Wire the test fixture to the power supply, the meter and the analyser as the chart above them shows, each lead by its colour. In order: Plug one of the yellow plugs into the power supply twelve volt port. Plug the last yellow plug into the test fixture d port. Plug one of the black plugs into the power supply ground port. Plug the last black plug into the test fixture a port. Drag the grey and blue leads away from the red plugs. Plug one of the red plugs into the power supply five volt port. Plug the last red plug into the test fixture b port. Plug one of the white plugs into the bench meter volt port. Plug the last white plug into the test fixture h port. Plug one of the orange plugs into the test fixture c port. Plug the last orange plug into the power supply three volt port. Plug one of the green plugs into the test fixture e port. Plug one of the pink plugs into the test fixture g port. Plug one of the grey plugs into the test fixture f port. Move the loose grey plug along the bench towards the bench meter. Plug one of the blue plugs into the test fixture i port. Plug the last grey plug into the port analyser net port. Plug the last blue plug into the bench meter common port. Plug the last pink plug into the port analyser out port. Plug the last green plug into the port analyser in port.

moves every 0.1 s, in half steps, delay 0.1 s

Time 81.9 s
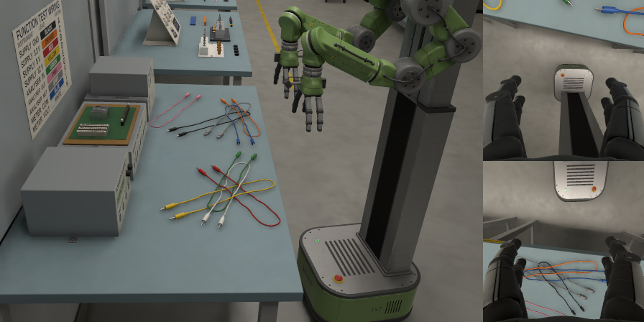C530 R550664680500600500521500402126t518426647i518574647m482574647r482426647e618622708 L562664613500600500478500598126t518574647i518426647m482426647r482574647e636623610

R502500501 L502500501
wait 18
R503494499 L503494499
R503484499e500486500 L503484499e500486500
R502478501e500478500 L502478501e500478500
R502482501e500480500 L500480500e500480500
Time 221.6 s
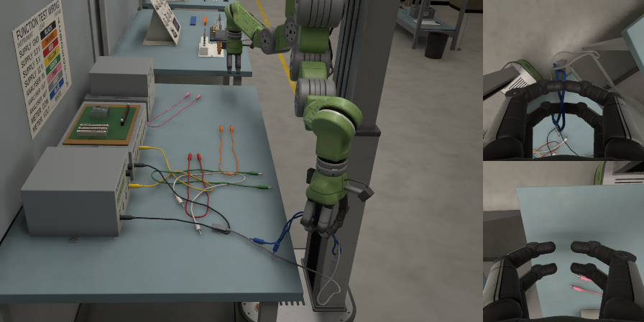C530 R499674747500600500506500400020t518482631i518518630m482518630r482482630e537619680 L550655454502600499442500419000t518506631i518494632m482496629r482505629e551612529

L457442494502484504500
L457444494502484504500
L452450495501484503500
L446458501502482501500
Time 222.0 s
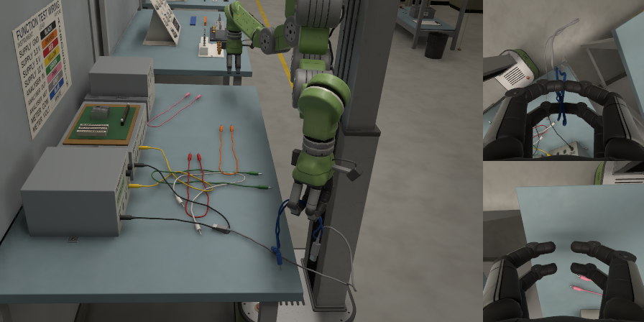C530 R499674747500600500506500400020t518482631i518518630m482518630r482482630e537619680 L540644452501600500452500412000t518506631i518494632m482496629r482505629e548605525

L438472508502484501500
L433482512501486503500
L431494516501488503500
Re500502500 L431498516500488500500e475498504
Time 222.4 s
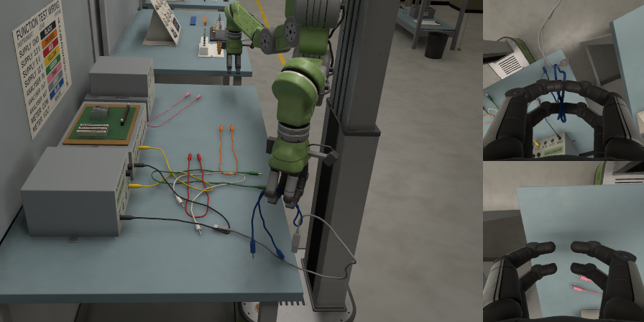C530 R499674747500600500506500400020t518482631i518518630m482518630r482482630e537619680 L526640454500600501461500408000t518506631i518494632m482496629r482505629e543603525

L431500516500488500500
L431500516499488502500
L431504516499490502500
L432508514500492500500
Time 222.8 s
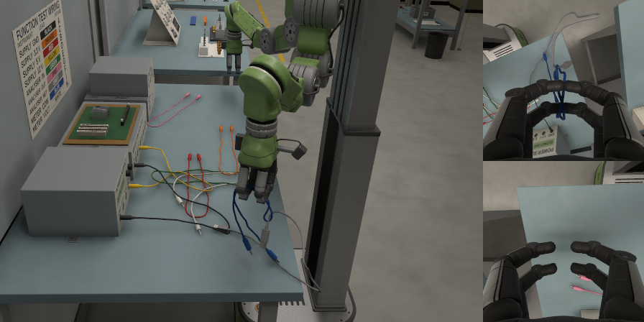C530 R499674747500600500506500400020t518482631i518518630m482518630r482482630e537619680 L511640457500600500469500405000t518506631i518494632m482496629r482505629e537604525

L432514514502492501500
L435520513501492503500
L436526514499494502500
L437528513499494502500
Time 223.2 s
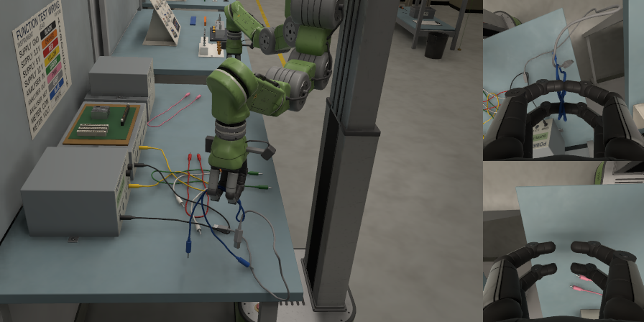C530 R499674747500600500506500400020t518482631i518518630m482518630r482482630e537619680 L497645460500600501474501403000t518506631i518494632m482496629r482505629e531607524

L437528513499494502500
L437528513499494502500
L442536513500494500500
L450544511
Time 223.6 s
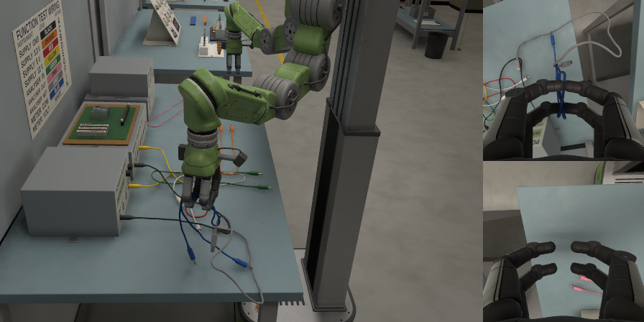C530 R499674747500600500506500400020t518482631i518518630m482518630r482482630e537619680 L484651463500600501479501402000t518506631i518494632m482496629r482505629e525612523

L463554509499498502500
L473560507
L483558506
L490548506
